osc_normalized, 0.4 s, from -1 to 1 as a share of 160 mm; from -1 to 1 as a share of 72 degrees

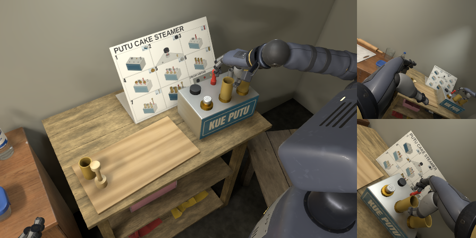R 439 -394 224, 17 -15 -97, 98 -7 18, 54, tips 15 12 124, 24 81 125, 7 82 126, -10 41 63, -22 39 57. L 349 292 401, 22 -92 -32, -97 -18 -16, 96, tips 15 12 123, 21 -106 124, 4 -106 125, -13 -107 122, -28 -104 102. Camera 133 315 859, 38 -54 -75, -80 -59 2

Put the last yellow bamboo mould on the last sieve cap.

[0.213, 0.461, 0.009, 0.025, -0.044, 0.125, -0.15, 0.000, 0.000, 0.000, 0.000, 0.000, 0.000, 0.000, 0.000, 0.000, 0.001, -0.002, 0.017, 0.006, -0.004, 0.017, 0.000, 0.000, 0.000, 0.000, 0.000, 0.000, -1.00, 0.000, 0.000, 0.000, 0.000, 0.000, 0.000, 0.000, 0.000, 0.000, 0.000, 0.000, 0.000, 0.000, 0.000, 0.000]
